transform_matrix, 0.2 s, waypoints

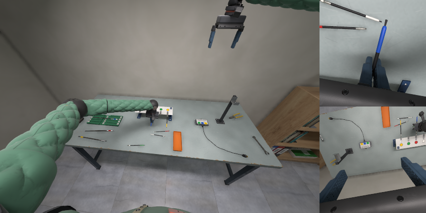R 800 -297 742, 0 0 -100, 0 100 0, 110. L 801 105 101, 0 9 -100, 7 99 9, 5. Camera 152 2 880, 74 3 -67, 4 -100 0
right matrix: -1.000 0.001 -0.002 0.800 0.001 1.000 0.000 -0.297 0.002 0.000 -1.000 0.742; gripper: 0.110
left matrix: -0.998 0.066 0.002 0.801 0.066 0.994 0.088 0.105 0.003 0.088 -0.996 0.101; gripper: 0.005

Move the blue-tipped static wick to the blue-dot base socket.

right matrix: -1.000 0.000 -0.002 0.799 0.000 1.000 0.001 -0.297 0.002 0.001 -1.000 0.742
left matrix: -0.998 0.065 -0.014 0.801 0.067 0.984 -0.165 0.100 0.003 -0.166 -0.986 0.101; gripper: 0.000
